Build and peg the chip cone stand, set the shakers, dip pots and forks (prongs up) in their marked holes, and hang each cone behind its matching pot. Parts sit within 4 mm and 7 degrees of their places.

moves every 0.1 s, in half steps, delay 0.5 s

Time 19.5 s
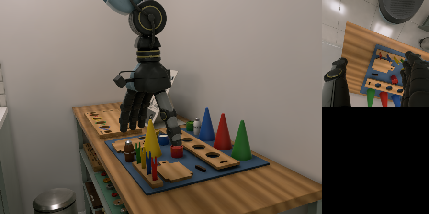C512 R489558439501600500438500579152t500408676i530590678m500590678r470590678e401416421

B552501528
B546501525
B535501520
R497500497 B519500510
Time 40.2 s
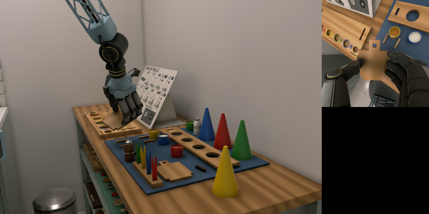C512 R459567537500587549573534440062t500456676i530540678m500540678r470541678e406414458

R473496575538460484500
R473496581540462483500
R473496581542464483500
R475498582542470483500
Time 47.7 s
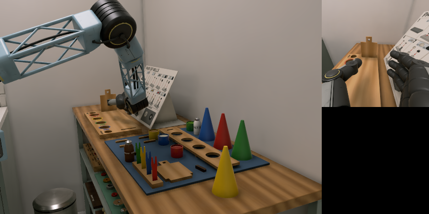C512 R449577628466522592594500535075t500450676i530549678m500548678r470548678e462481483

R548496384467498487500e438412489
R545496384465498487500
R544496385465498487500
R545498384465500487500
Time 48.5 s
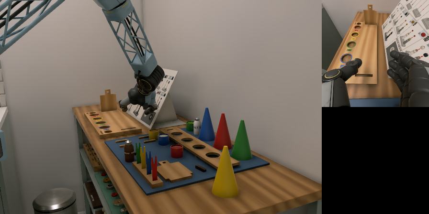C512 R471575577474564572594500534075t500450676i530549678m500548678r470548678e442443469

R544500383465498487500
R542500381466500489500
R542502381466500489500
R539502381467500490500
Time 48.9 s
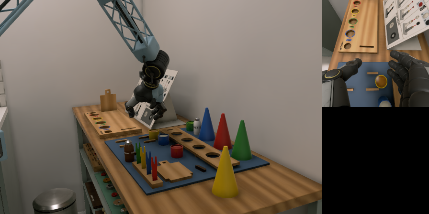C512 R481575551481581556594500533075t500450676i530549678m500548678r470548678e432433468

R539504378467500490500e482490516
R538506377470500490500e486494514
R537506378473500490500
R534508375475500492500
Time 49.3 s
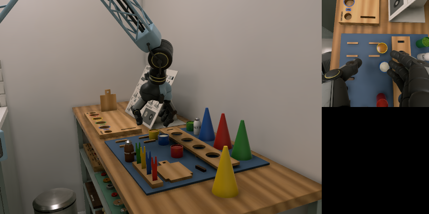C512 R489575529487591538594500533075t500450676i530549678m500548678r470548678e426429468

R530510377476500493500
R521512394480500494500
R513512414486500494500
R503512438489500494500
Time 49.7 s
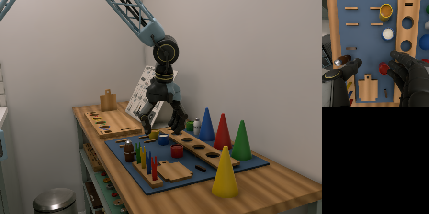C512 R499576498494598516595500533075t500450676i530549678m500548678r470548678e423426469

R496510456492500497500
R496506479
hold
hold
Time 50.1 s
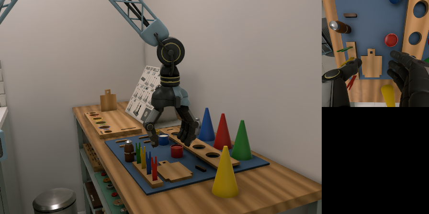C512 R503579475499600504595500532075t500450676i530549678m500548678r470548678e424427467

R499500501
R499506501t500502500i500498500m500498500r500498500
R500544506500496500500i500499500m500499500r500499500
R500578508500494500500t500506500i500497500m500497500r500497500
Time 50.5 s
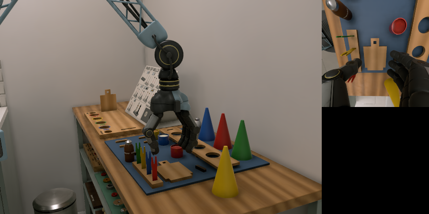C512 R503580469500600500595500532075t500450676i530549678m500548678r470548678e424426467

R500574506t500501500i500499500m500499500r500499500
R500542500i500499500
R497514500
R499504501
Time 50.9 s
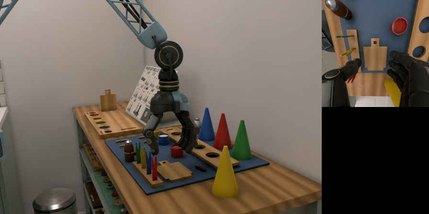C512 R502584470500600500594500533073t500451676i530548678m500547678r470547678e426428468

hold
R499504501500500500500
hold
Rt500501501i500498500m500498500r500499501
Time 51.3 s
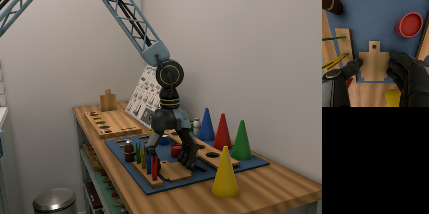C512 R503594470500600500594500535071t500453676i530547678m500546678r470546678e432433469

Rt500505501i500495500m500495500r500495501
Rt500505500
Ri500495500m500495500r500495500
Rt500505500i500495500m500495500r500495500
Rt500505500i500494500m500495500r500495500
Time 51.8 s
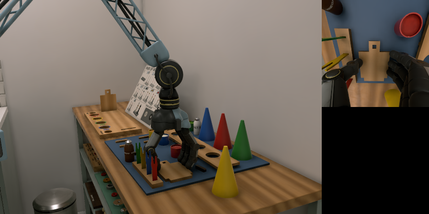C512 R503594470500600500594500535070t500452676i530546678m500546678r470546678e432433469

Rt500501500m500495500
Ri500494500m500495500r500495500
Ri500494500m500495500r500494500
Ri500499500m500499500
Rt500509499i500495499m500496499r500496499
Rt500518496i500491498m500492498r500492498
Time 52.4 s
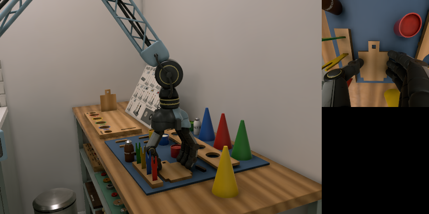C512 R503594470501600500594499535063t500455676i530541679m500542678r470543678e431433469

Rt500525494i500487497m500488497r500488497
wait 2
R497480500500500503500
R496450501504500504500
R496414510514500506500
R490398524523500508500
R479412552530500513500
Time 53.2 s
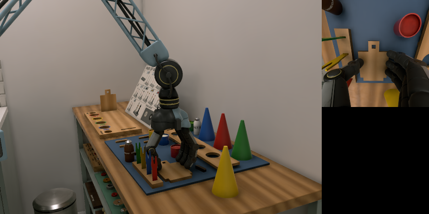C512 R503594470501600500594499535062t500455676i530539678m500540678r470541678e432433469

R469436582535500516500
R463460599540500517500
R462474600542500517500
R461484599545500517500e523510472
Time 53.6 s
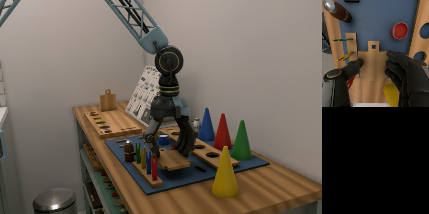C512 R501578473497600509594500535062t500455676i530539678m500540678r470541678e424425461

R462490600548502517500e532518473
R463494599547502518500
R463496596548500520500
R462500598550500518500
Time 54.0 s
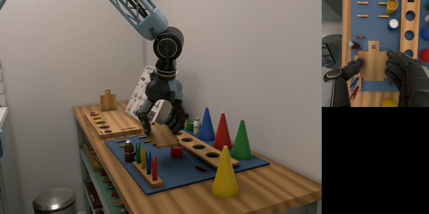C512 R493568493486593535594501535062t500455676i530539678m500540678r470541678e422423454

R462502598550502518500
R462502598547502518500
R462502600547502518500
R462504603547500518500
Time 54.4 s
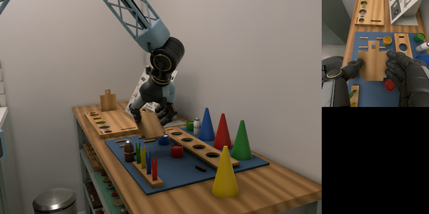C512 R486567512477577560594501535062t500455676i530539678m500540678r470541678e427426450

R461508605545500517500
R458510608541502515500
R458512608538502515500e565594523
R463514596531502514500
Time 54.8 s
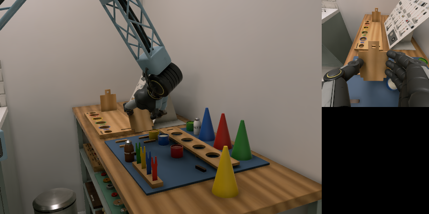C512 R476567537468546583594502535062t500455676i530539678m500540678r470541678e444439445

R469520579524502510500
R479526552517502506500
R487530530510502504500
R494522511506500503500
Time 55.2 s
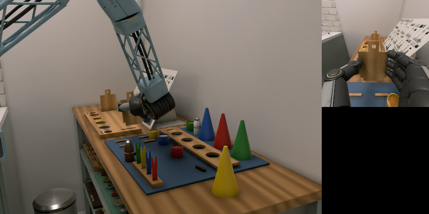C512 R467568560464515592593502536062t500455676i530539678m500540678r470541678e458458447

hold
hold
R500500500
hold
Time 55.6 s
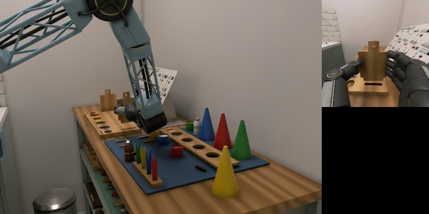C512 R463573573464502593593503536062t500455676i530539678m500540678r470541678e466473452

hold
R500514500500502500500
R500528500
R500526500500502500500
R500516500
R499514499
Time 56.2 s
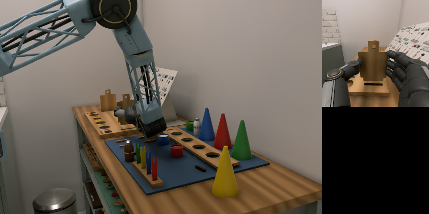C512 R462574573464500593593503536062t500455676i530539678m500540678r470541678e467474452

R500516500
R500510500
hold
hold
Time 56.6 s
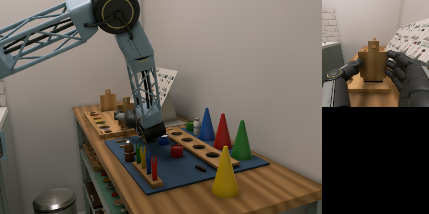C512 R462578573465500594594503535062t500455676i530539678m500540678r470541678e469478452

R500500500
R500502500
R500508500
R500514500
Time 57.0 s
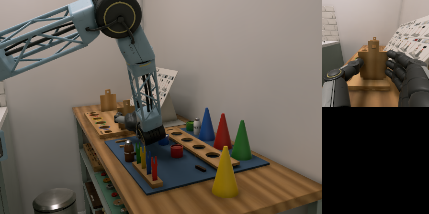C512 R462581573465500594594503535062t500455676i530539678m500540678r470541678e470480452

R500510500
R500504500
hold
hold
R500502497t500522495i500489497m500489498r500489498
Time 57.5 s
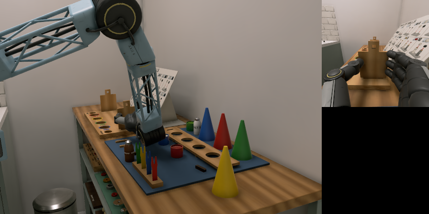C512 R462583573465501594594503535062t500455676i530539678m500540678r470541678e470482453

R501502496t500511498i500497499m500497499r500496499
Rt500499500i500506500m500505500r500504500
Rt500495500i500509500m500508500r500507500
Rt500493500i500509500m500508500r500508500
Rt500494500i500505500m500505500r500505500
Rt500497500r500502500
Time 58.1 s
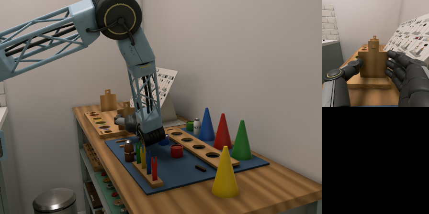C512 R462583573465501594594502535062t500455676i530539678m500540678r470541678e470481453

Rt500499500
R501500496501500501500
R507494479499500501500
R514484463497500500500
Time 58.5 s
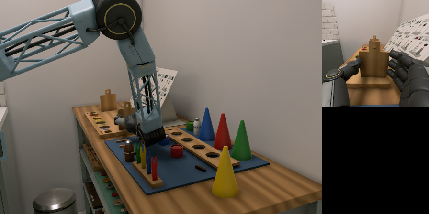C512 R462583573465502594594502535074t500451676i530548678m500548678r470548678e470481453

R511466469486500494500e474436472
R501450487470500490500e453398473
R494442494460500486500e438382475
R496444493458498483500e428382479
